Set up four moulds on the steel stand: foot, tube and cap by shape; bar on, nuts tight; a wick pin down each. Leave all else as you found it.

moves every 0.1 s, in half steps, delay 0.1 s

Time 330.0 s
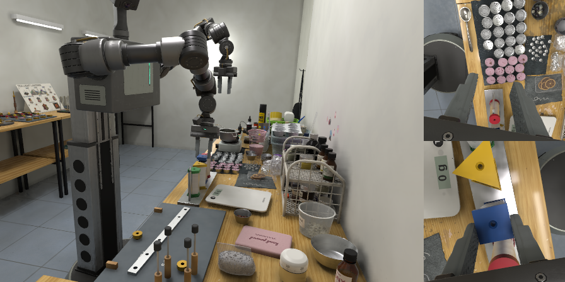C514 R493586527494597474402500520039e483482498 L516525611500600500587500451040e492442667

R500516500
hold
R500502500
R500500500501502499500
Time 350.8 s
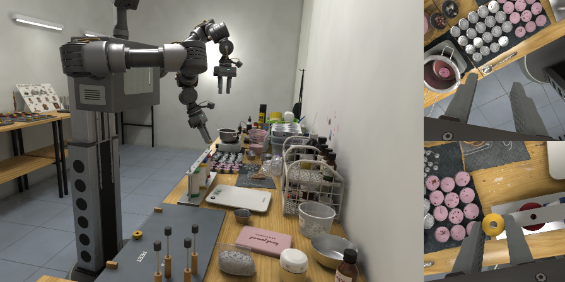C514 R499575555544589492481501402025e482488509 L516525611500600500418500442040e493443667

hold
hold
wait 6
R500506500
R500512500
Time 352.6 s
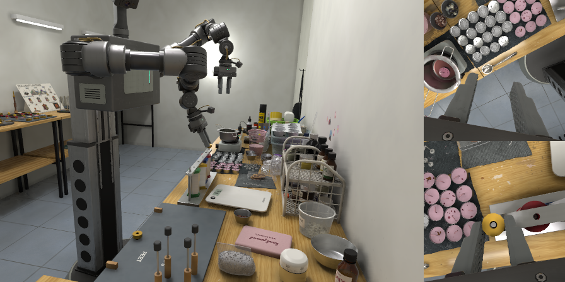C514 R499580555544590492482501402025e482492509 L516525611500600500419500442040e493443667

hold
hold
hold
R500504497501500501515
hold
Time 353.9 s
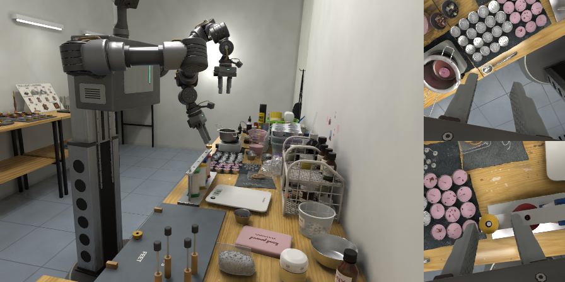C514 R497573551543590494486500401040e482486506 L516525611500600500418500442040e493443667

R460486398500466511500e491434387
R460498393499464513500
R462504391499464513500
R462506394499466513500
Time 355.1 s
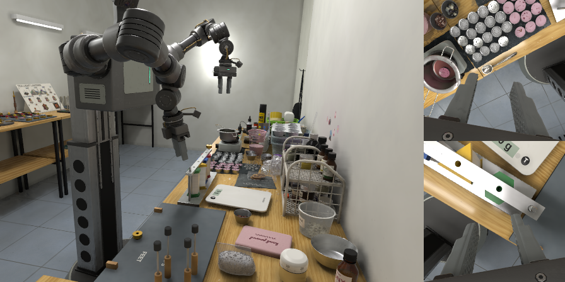C514 R473576486518598513558500418040e451481423 L516525611500600500418500442040e493443667

R462518394492466508500
R462520394492464508500
R463520393493464507500e409510449
R463522393492466506500e415506458
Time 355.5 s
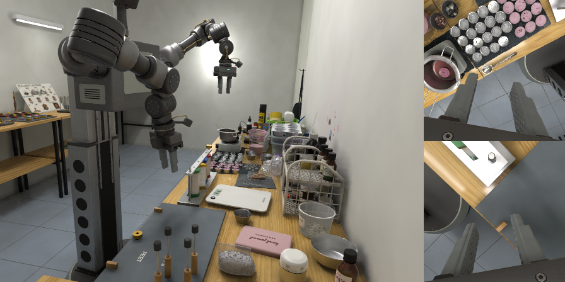C514 R466580464509599511576501435040e432484409 L516525611500600500418500442040e493443667

R463524393492466506500e424504466
R462526394490464507500e428512470
R463530395489464506500e432516475
R463534395490466504500e429530477
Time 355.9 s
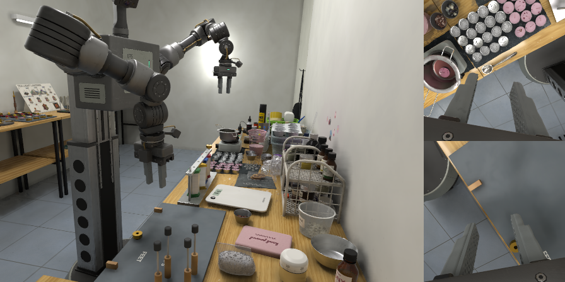C514 R458585443503600507589501455040e416487403 L516525611500600500418500442040e493443667

R466538398489468503500
R470554414492472503500
R479568434493478501500
R487570462496486501500
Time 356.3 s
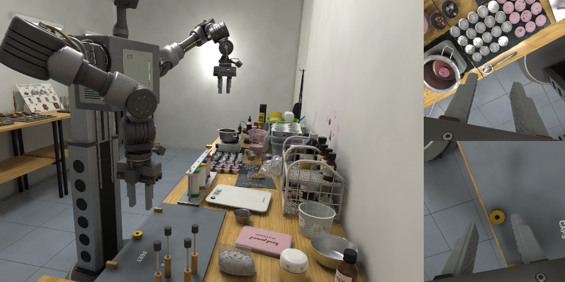C514 R452595425500600502596501473040e407493400 L516525611500600500418500442040e493443667

R497558486
R500534500
hold
hold
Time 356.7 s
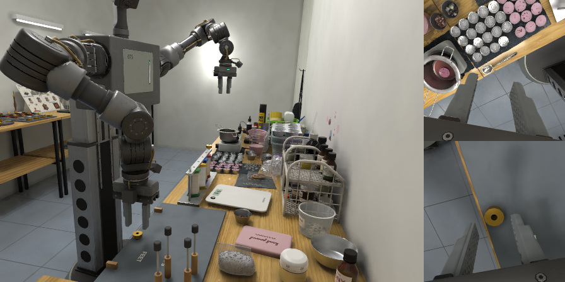C514 R452604423499600501597501476040e408497400 L516525611500600500418500442040e493443667

R500500500
hold
R501510501
R501526501499500499500
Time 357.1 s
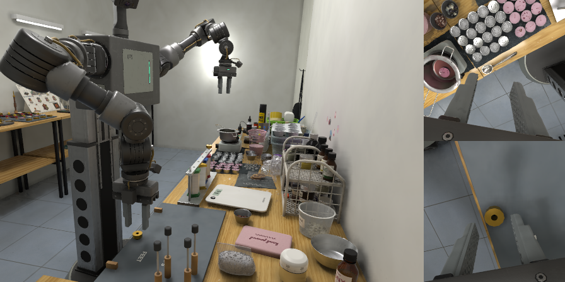C514 R452604423500600501597500476040e408497400 L516525611500600500418500442040e493443667

R500536500
R500536500
R500526500
hold
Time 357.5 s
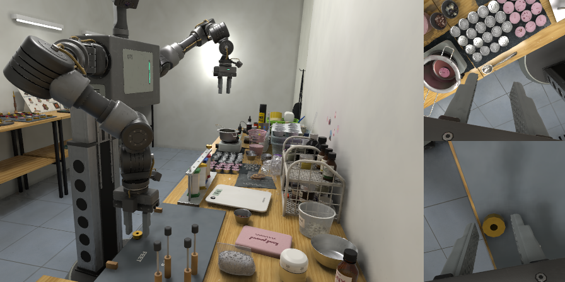C514 R452610423500600500597500476040e410500401 L516525611500600500418500442040e493443667

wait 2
R499500501
hold
R500500500500502500460 L500500500500500500496
hold
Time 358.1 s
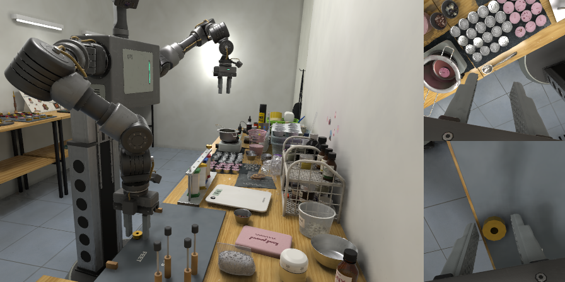C514 R452611423500600500597500476040e411501401 L516525611500600500418500442040e493443667

hold
hold
hold
hold
R500488503500498500500 L496504487
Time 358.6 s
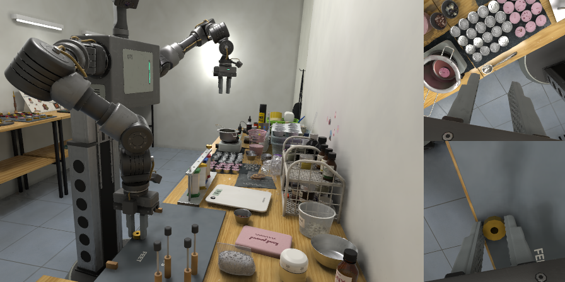C514 R452611423500600500597500475025e411501401 L516525611500600500418500442036e493443667

R501468504 L490512467
R510446516500492500500 L482522439
R523430537500482500500e524458504 L472532412499502501500
R533424558499472501500e547454510 L467538397
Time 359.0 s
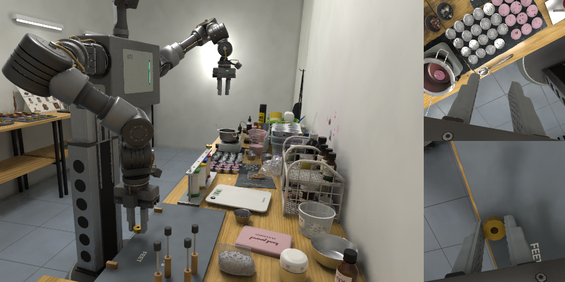C514 R452606425501600500597499477025e410499401 L514527605501600500419501442036e496442662

R540428571499466501500 L467542394
R543434576501464501500 L469546395e542500384
R544438578501462501500 L467546394
R543442579500462500500 L466550395
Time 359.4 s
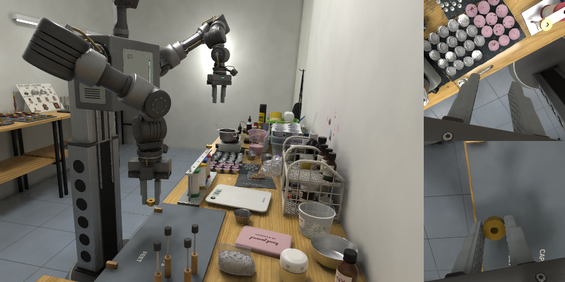C514 R461589440500600500600500502025e424489405 L507537581500600500418500443036e508441634

R544448581500462500500 L467554397
R544452581500462500500 L472564404
R544456581501462501500e578462549 L476574414e524548388
R545460582501462501500 L480590438e524562405
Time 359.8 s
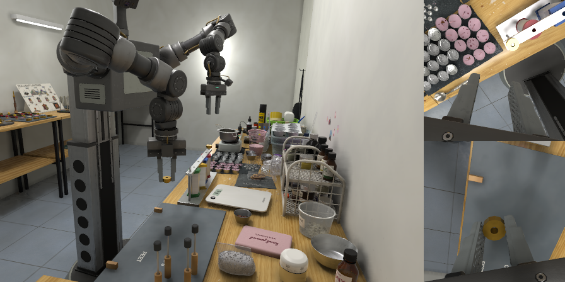C514 R468580454500600500597500526025e436484411 L501547563500600500418500443036e513446616

R545464582500462500500 L489606469e527580433
R545470582500462500500 L497606492e527586459
R544480581500462500500 L501588501
R538498569500468500500 L503554503
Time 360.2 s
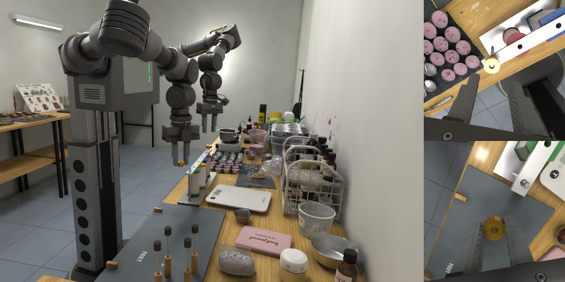C514 R477573470500600500586500550025e451477423 L498566555499600500418500443036e518461600

R524520547500478500500 L500524500
R511526523501488499500
L499500499500502500500
R500504500
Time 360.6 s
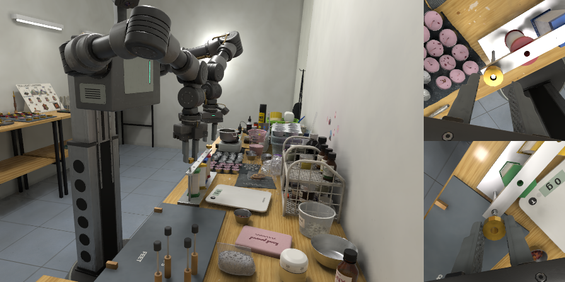C514 R483575481500600500576500564025e460479432 L499574555500600500418500443036e520467599

hold
hold
hold
R499506501 L500516500500498500500
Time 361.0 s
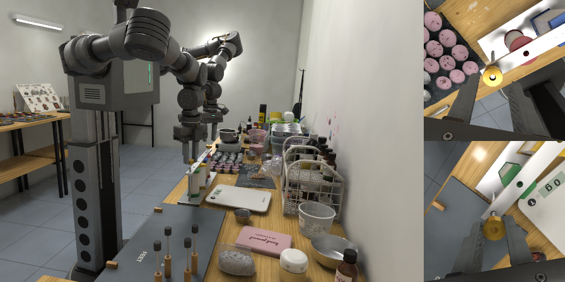C514 R483576481500600500576500565025e460479432 L499574555500600500418499443036e520467599

R499512501 L499532501
R499514501499500501500 L500538503501498499500
R500510500 L503530503
R500510500 L503518503
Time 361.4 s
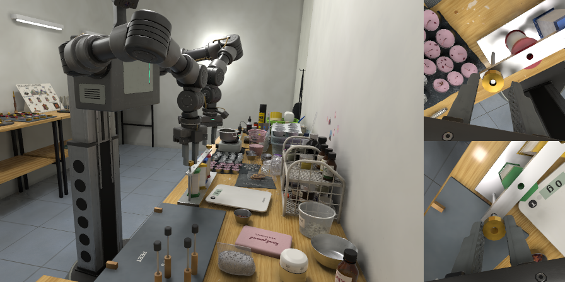C514 R483577481500600500576500565025e460481432 L499579555500600500418500442036e521471598

R499512501
R499512501
R500512500
R500510500
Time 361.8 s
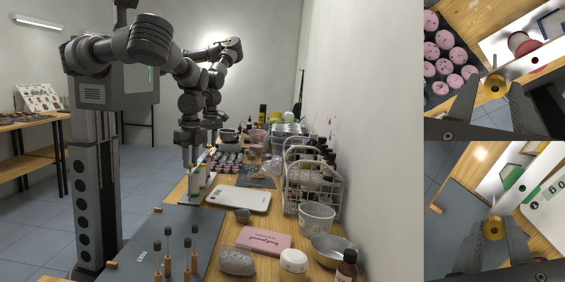C514 R483580481500600499576501565025e461482433 L499581556500600500418500442036e522473598

R500508500
hold
R499502501
hold
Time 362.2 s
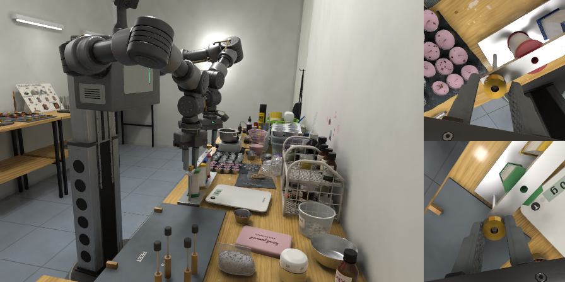C514 R483581481500600499576501565025e461484433 L499581556500600500418500442036e522473598

hold
L500500500500498500464
hold
hold
hold
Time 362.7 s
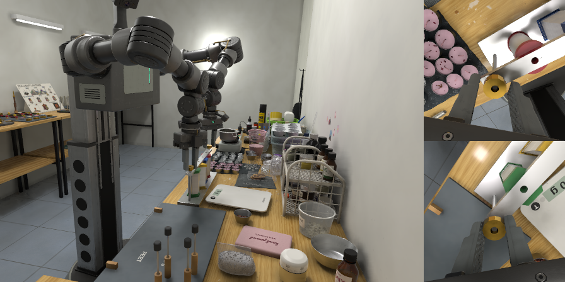C514 R483581481500600499576501565025e461484433 L499581555500600500419500442027e522473598

L500500500
hold
R499502501500524500500 L500500500500524500500
R499502501501566499500 L500500500500568500500e497490494
R499502501501598499500 L500500500500602500500
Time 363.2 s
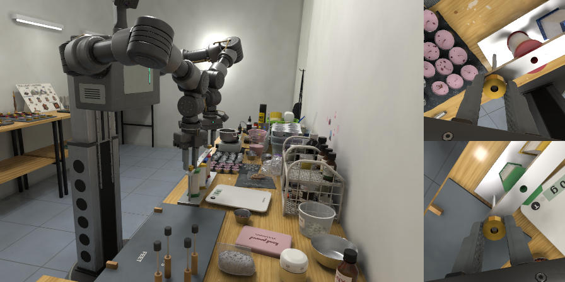C514 R483581481500600499583501556025e461484432 L499581555500600500413500451025e521473597

R499502501500610500500 L500500500500614500500
R499502501500612500500e499508496 L500500500500614500500
R499502501501614499500 L500500500500616500500e503508506
R499502501501614499500 L499500501500616500500
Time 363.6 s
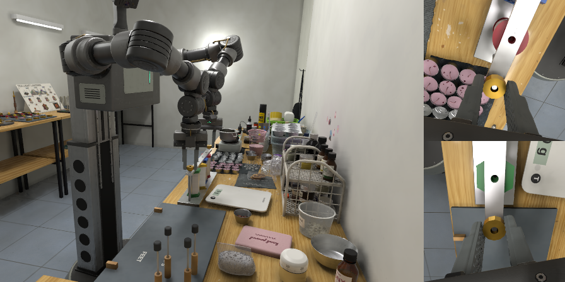C514 R483581481500600499600500494025e461486432 L499581555500600500402500517025e521472597

R499502501500612500500 L499500501500616500500
R499502501500614500500e499508499 L499500501500616500500e496490493
R499502501500612500500e503486503 L499500501500614500500
R499502501500612500500 L499500501500616500500e500498500
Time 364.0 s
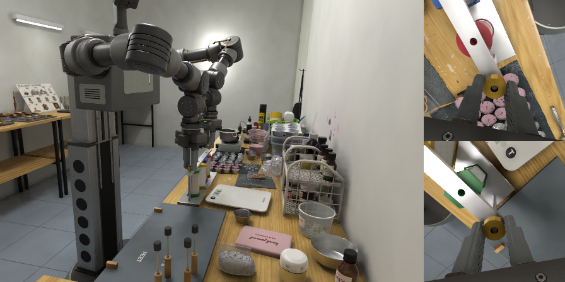C514 R483581481500600500566500425025e460488431 L499581555500600500445500583025e521472597

R499502501500612500500 L499500501500616500500e503514506
R499502501500614500500 L499500501500616500500
R499502501500614500500 L499500501500616500500
R499502501500612500500e500504500 L499500501501616499500
